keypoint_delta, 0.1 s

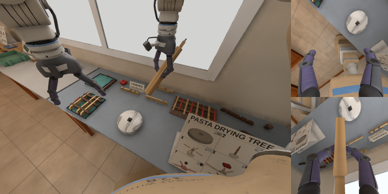R 70 231 371, 0 100 -1, -49 1 87, 21, tips 0 -18 145, 0 19 146. L -227 243 238, 0 100 0, 96 0 29, 126, tips 0 75 146, 0 -74 147. Base. Camera 616, 0 72 70, 100 0 0

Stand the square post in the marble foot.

R489525493483502526487498493t500531483i500454470 L501500500 B500500500
